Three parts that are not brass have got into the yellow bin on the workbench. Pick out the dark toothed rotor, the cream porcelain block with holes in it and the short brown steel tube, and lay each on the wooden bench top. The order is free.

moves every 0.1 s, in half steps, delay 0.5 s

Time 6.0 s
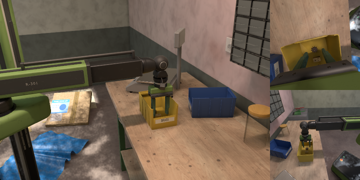C524 R526658532500600500403499474057e502591525

hold
R500500500
R500504500
R500516500e498516498
R500530500e498530498
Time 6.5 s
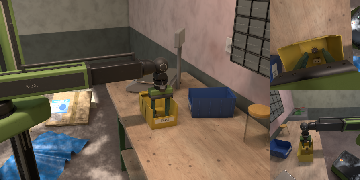C524 R526659532500600500403499474057e502592525

R500538500e498538498
R500534500e498534498
hold
hold
R500500500
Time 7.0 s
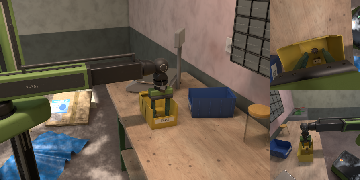C524 R526661532500600500403499474057e502593525

hold
hold
hold
R500500500500500500460
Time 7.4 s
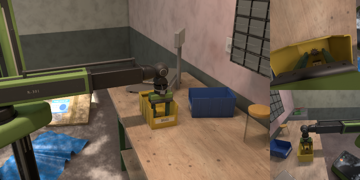C524 R526666532500600500403499474057e502598525

R500500500500500500460
R500500500500500500460
R500500500500500500464
hold
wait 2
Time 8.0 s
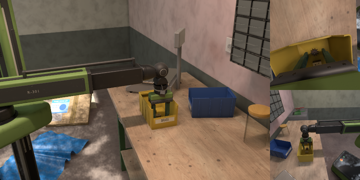C524 R526665532500600500403499474050e502598525

hold
R502506500500500502500
hold
hold
